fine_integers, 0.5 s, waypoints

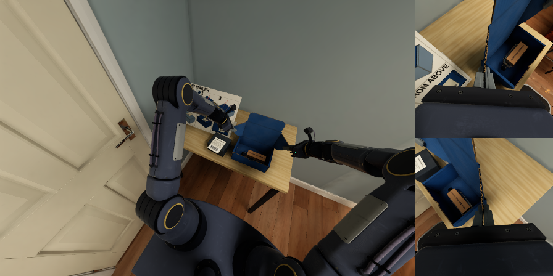R 612 -156 160, 40 51 -77, 79 -61 0, 2. L 612 141 161, 39 -51 -76, -80 -61 0, 2. Base. Camera 42 34 784, 55 28 -79, 45 -89 0
61205,-15627,16013,-24223,-11924,-8851,210,61249,14085,16087,24158,-11984,8877,210,0,0,0

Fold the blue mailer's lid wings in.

59617,-13817,16072,-26881,-7560,-9782,39,59746,12219,16156,26811,-7679,9789,3,-2,1,0
